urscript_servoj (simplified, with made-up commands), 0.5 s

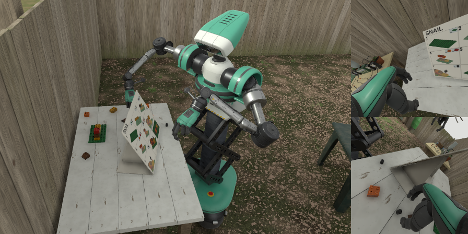R joints 44 93 -61 105 127 -52 -82, 381 -372 74, 1 -1 -100, 29 96 0, 53, tips 15 12 124, 23 80 125, 6 81 126, -10 40 66, -22 39 60. L joints 56 56 -35 131 52 -98 53, 462 192 264, 0 0 -100, -100 0 0, 53, tips 15 -13 124, 24 -81 126, 6 -81 125, -10 -40 66, -21 -39 60. Torso joints 232. Base. Camera 1129 892 1001, -55 -63 -55, -77 63 5
right: servoj([0.7596, 1.6268, -1.0596, 1.8294, 2.2095, -0.9014, -1.4369])
right: rq_move(114)
right: set_thumb([0.015, 0.012, 0.124])
right: set_index([0.023, 0.080, 0.125])
right: set_middle([0.006, 0.081, 0.126])
right: set_ring([-0.010, 0.040, 0.066])
right: set_little([-0.022, 0.039, 0.060])
left: servoj([0.9833, 0.9743, -0.6132, 2.2873, 0.9012, -1.7029, 0.9180])
left: rq_move(115)
left: set_thumb([0.015, -0.013, 0.124])
left: set_index([0.024, -0.081, 0.126])
left: set_middle([0.006, -0.081, 0.125])
left: set_ring([-0.010, -0.040, 0.066])
left: set_little([-0.021, -0.039, 0.060])
set_torso([0.232])
set_base([0.000, 0.000, 0.0000])

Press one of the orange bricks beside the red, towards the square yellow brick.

right: servoj([0.6894, 1.7206, -1.1334, 2.0304, 2.1942, -0.9886, -1.7905])
right: rq_move(115)
right: set_ring([-0.010, 0.040, 0.065])
right: set_little([-0.021, 0.039, 0.060])
left: servoj([0.9839, 0.9732, -0.6140, 2.2868, 0.9002, -1.7033, 0.9179])
set_base([0.000, 0.000, 0.0001])
